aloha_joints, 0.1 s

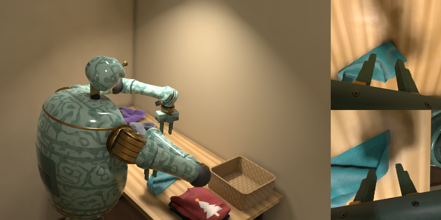R joints 65 28 -83 128 106 -124 48, 309 -73 75, -2 1 -100, -100 -1 2, 36. L joints 95 20 -89 85 123 -110 -7, 518 74 174, -1 0 -100, 95 -30 -1, 36. Torso joints 319. Base. Camera -548 -1109 1041, 60 68 -42, 76 -64 6
[1.662, 0.350, -1.557, 1.483, 2.155, -1.915, -0.126, 0.33, 1.137, 0.487, -1.446, 2.229, 1.846, -2.159, 0.843, 0.33, 0.319, 0.000, 0.000, 0.000]

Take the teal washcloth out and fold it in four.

[1.623, 0.304, -1.543, 1.427, 2.106, -1.910, -0.226, 0.33, 1.182, 0.514, -1.403, 2.293, 1.924, -2.175, 0.879, 0.33, 0.319, 0.000, 0.000, 0.000]
